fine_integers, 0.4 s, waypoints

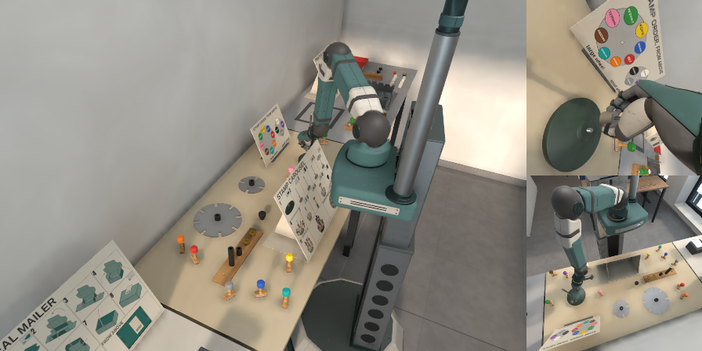R 338 -459 84, -20 -40 -89, 89 -45 0, 22, tips 15 28 124, 24 64 125, 7 65 126. Base. Camera 59 1140 1139, 24 -76 -61, -95 -31 1
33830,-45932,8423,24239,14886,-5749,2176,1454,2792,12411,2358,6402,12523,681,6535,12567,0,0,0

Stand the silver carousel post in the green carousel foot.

33682,-45789,7415,24175,14836,-5745,660,1551,5208,11605,2252,5227,12146,610,5213,12043,1,-1,0
